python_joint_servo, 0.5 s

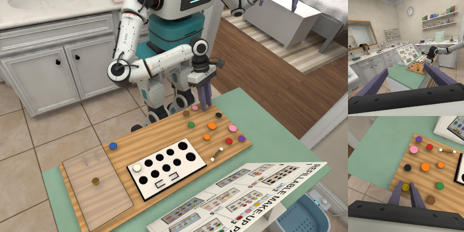R joints 42 46 -50 128 -136 98 57, 447 -191 34, 40 3 -92, 8 -100 0, 26. L joints 5 50 38 125 -62 76 -29, 393 249 338, 49 -85 -19, -87 -49 -2, 128. Torso joints 364. Base. Camera 765 -779 706, -41 50 -76, 68 72 10
right.servo_j([0.732, 0.795, -0.870, 2.228, -2.369, 1.707, 0.987])
right.gripper.move(0.026)
left.servo_j([0.080, 0.875, 0.656, 2.179, -1.083, 1.330, -0.504])
left.gripper.move(0.128)
torso.move(0.364)
base.move(0.000, 0.000, 0.000)

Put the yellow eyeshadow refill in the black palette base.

right.servo_j([0.862, 0.929, -0.778, 2.238, -2.180, 1.782, 1.072])
right.gripper.move(0.000)
left.servo_j([0.082, 0.878, 0.655, 2.179, -1.082, 1.329, -0.502])
